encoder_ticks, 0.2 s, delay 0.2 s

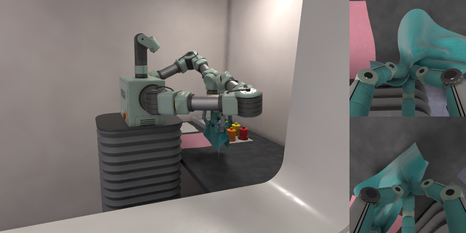R joints 94 48 -79 130 -122 122 42, 374 -200 1048, 0 0 -100, -100 3 0, 3, tips 0 -5 143, 10 7 143, -9 7 143. L joints 118 0 -107 104 -89 81 10, 378 -81 1047, 1 0 -100, 47 -88 1, 3, tips 0 10 143, 8 -3 143, -8 -3 143. Torso joints 389. Base. Camera -227 -1183 1396, 33 91 -24, 94 -34 1
3118,2590,1147,3524,664,3441,2530,3,0,-5,143,10,7,143,-9,7,143,3386,2045,830,3229,1033,2969,2164,3,0,10,143,8,-3,143,-8,-3,143,389,0,0,2048

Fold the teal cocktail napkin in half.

3148,2586,1155,3509,685,3461,2513,4,0,10,134,-9,-5,130,9,-5,130,3406,2050,843,3216,1052,2992,2136,3,0,-4,135,-10,6,130,11,7,129,389,0,0,2048
